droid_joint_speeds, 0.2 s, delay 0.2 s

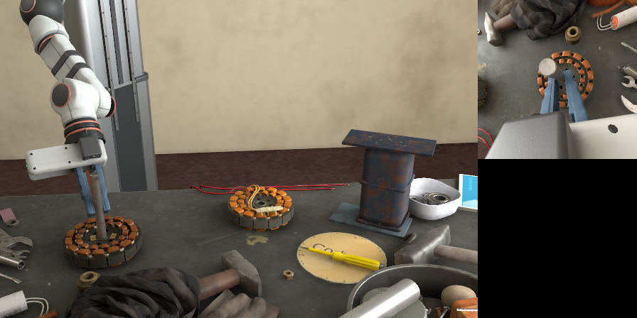R joints -12 31 67 5 -22 40, 368 -484 80, 56 -33 -76, -49 -87 2, 13. Torso joints 923. Camera 999 -1002 509, -51 76 -40, 84 55 -2

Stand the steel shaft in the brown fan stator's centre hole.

[0.00, 0.00, -0.02, 0.00, 0.03, 0.00, 0.99, 0.000]
